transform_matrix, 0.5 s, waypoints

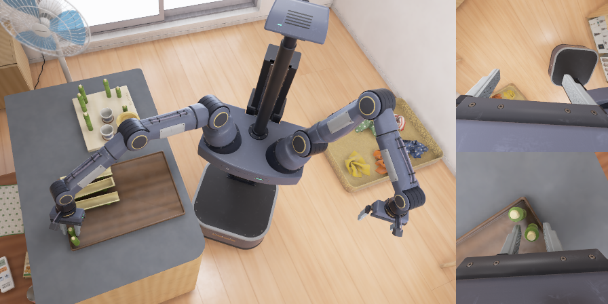R 618 -575 46, 31 6 -95, 19 -98 -1, 38. L 307 497 275, 0 0 -100, 0 -100 0, 110. Camera 938 -37 1509, -51 -4 -86, -27 95 12
right matrix: 0.932 0.190 0.307 0.618 0.179 -0.982 0.065 -0.575 0.314 -0.006 -0.949 0.046; gripper: 0.038
left matrix: 1.000 0.000 -0.002 0.307 0.000 -1.000 0.000 0.497 -0.002 0.000 -1.000 0.275; gripper: 0.110

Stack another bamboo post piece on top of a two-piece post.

right matrix: 0.932 0.190 0.308 0.619 0.179 -0.982 0.064 -0.576 0.314 -0.005 -0.949 0.058; gripper: 0.000
left matrix: 1.000 0.001 -0.002 0.306 0.001 -1.000 -0.001 0.497 -0.002 0.001 -1.000 0.275
